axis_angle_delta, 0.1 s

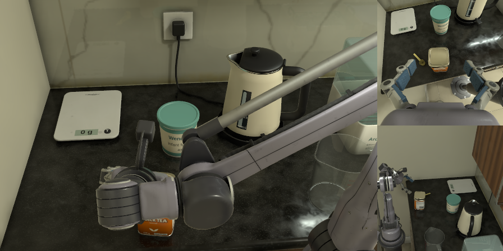R 314 89 193, 43 -64 -64, -85 -51 -7, 106. Camera -45 426 714, 49 -60 -63, -77 -64 1

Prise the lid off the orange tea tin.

position: -0.3 0.2 -4.8; rotation: -0.58 0.42 0.70 2.9
